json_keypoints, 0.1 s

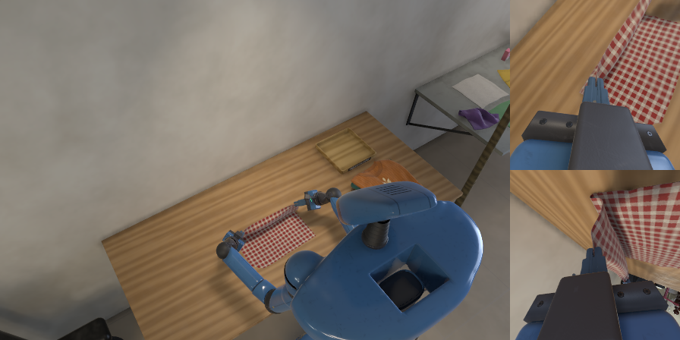R 627 -167 925, 60 49 -64, -80 29 -52, 2. L 624 171 927, 48 -61 -62, -87 -40 -28, 2. Base. Camera -385 643 2741, 56 -31 -77, -52 -85 -3
{"right": {"points": [555.2, -225.3, 1001.1, 635.4, -170.0, 930.2, 618.0, -163.7, 918.8]}, "left": {"points": [566.1, 244.4, 1001.8, 614.8, 166.2, 924.1, 633.7, 175.0, 930.2]}, "base": [0.0, 0.0, 0.000]}

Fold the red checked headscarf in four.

{"right": {"points": [537.5, -221.7, 992.1, 617.7, -169.1, 919.4, 601.7, -164.6, 907.8]}, "left": {"points": [548.1, 242.6, 992.0, 597.2, 167.5, 911.7, 614.7, 173.6, 919.2]}, "base": [0.2, 0.2, -0.001]}
